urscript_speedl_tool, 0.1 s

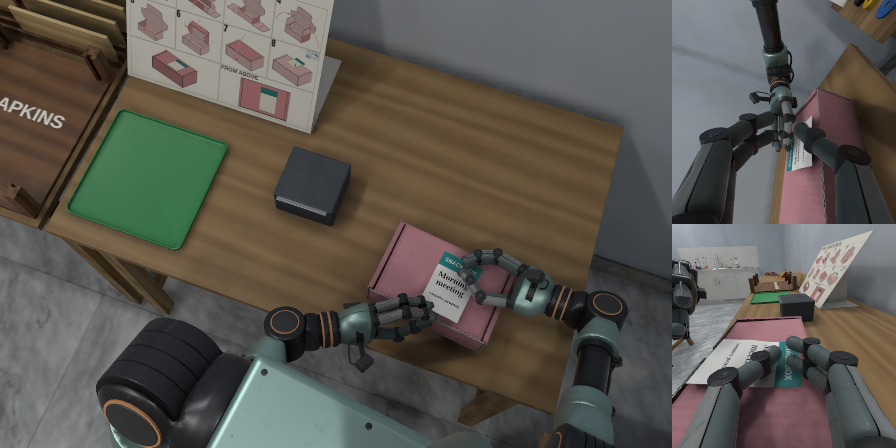R 238 1179 370, -88 21 43, 44 -1 90, 4, tips 0 -11 145, 12 10 147, -12 9 146. L 149 1141 272, 99 8 14, -4 96 -29, 20, tips 0 19 145, 12 -18 146, -12 -18 147. Base. Camera 1279, 0 93 36, 100 0 0

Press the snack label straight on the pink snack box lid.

speedl(in_tool([0.002, -0.003, -0.001, 0.00, 0.00, 0.00]), a=5) # right
rq_move(236) # right
set_thumb([0.000, 0.000, 0.000]) # right
set_index([0.000, 0.000, 0.000]) # right
set_middle([0.000, 0.000, 0.000]) # right
speedl(in_tool([-0.088, -0.068, -0.032, -0.50, 0.30, -0.97]), a=5) # left
rq_move(239) # left
set_thumb([0.000, -0.070, -0.030]) # left
set_index([0.000, 0.060, -0.020]) # left
set_middle([0.000, 0.060, -0.020]) # left
set_base([0.000, 0.000, 0.00])
